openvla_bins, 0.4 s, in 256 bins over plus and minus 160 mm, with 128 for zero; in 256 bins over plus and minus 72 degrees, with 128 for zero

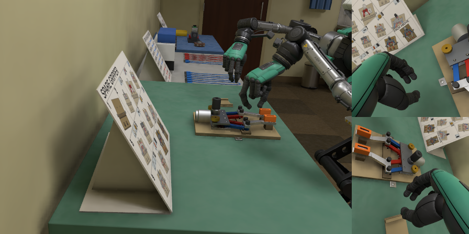R 235 -153 1372, -5 93 36, -50 29 -82, 20, tips 16 30 124, 24 64 125, 6 65 125, -10 40 66, -22 39 60. L 235 -40 1050, -6 94 35, 99 -1 17, 21, tips 15 -29 124, 23 -65 126, 7 -65 126, -10 -39 64, -22 -39 58. Base. Camera 446, 5 -94 -35

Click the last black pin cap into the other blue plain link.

128 128 128 128 128 128 53 128 128 128 128 128 128 128 128 128 128 128 128 128 128 128 128 129 126 128 128 128 56 128 128 128 128 128 128 128 128 128 128 128 129 128 128 129 128 128 128
